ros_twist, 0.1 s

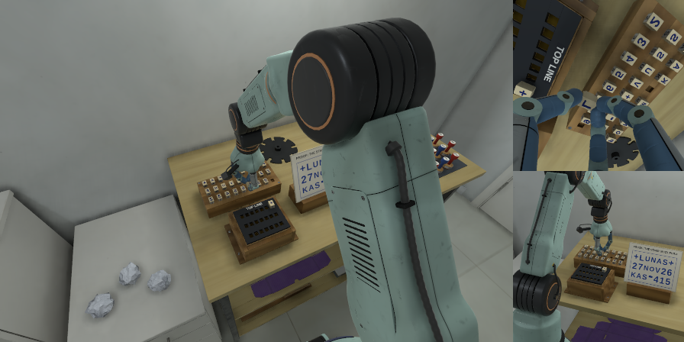R 517 0 132, 10 0 -99, 99 1 10, 12, tips 0 -29 146, 6 3 147, -6 3 147. Base. Camera 46 177 705, 63 -28 -73, -41 -91 0

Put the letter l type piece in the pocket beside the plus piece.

twist: {linear: {x: -0.200, y: -0.066, z: 0.001}, angular: {x: 0.00, y: 0.00, z: 0.00}}
gripper: {position: 0.008}
thumb: {thumb_x: 0.000, thumb_y: 0.000, thumb_z: 0.000}
index: {index_x: 0.000, index_y: 0.000, index_z: 0.000}
middle: {middle_x: 0.000, middle_y: 0.000, middle_z: 0.000}
cmd_vel: {linear: {x: 0.000, y: 0.000}, angular: {z: 0.00}}
